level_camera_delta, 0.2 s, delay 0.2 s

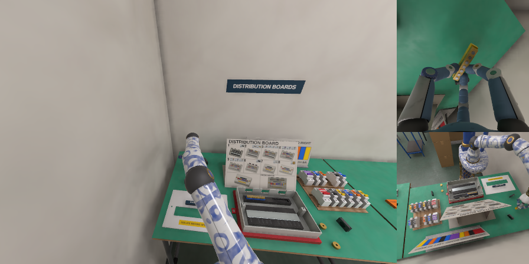R -25 645 695, 3 94 34, 11 -34 93, 12, tips 0 -16 146, 10 8 144, -9 8 144. Base. Camera 721, 0 51 86, 100 0 0

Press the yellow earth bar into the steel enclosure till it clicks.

R549485425500501500488t500512495i491493495m508492495 B500500500
